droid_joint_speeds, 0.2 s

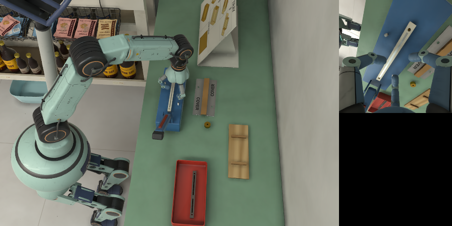R joints -28 18 88 -4 70 33, 420 226 90, -11 -3 -99, 99 -6 -11, 55, tips 0 -30 132, 35 19 135, -33 18 133. Torso joints 144. Base. Camera 512 -677 1334, -7 53 -84, 100 8 -4

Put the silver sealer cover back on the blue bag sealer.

[0.11, 0.30, -0.68, -0.02, 0.24, -0.13, 0.69, 0.000, 0.000, 0.000, -0.016, -0.007, -0.004, 0.012, -0.008, -0.005, 0.000, 0.000, 0.000, 0.00]
